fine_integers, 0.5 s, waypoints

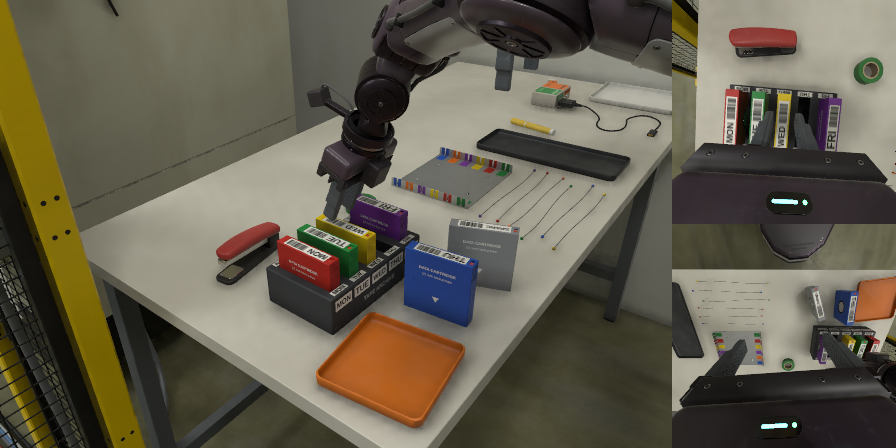R 495 -131 312, 0 0 -100, 0 100 0, 110. L 670 83 140, 37 -4 -93, -11 -99 0, 30. Camera 239 697 550, 50 -70 -51, -82 -56 -4
49458,-13146,31198,-18,-31394,8,11000,66964,8265,13962,30630,-1688,5967,3000

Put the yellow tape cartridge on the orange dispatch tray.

49453,-13135,31201,-13,-31403,11,11000,66626,8465,10909,30551,-1661,5946,3000
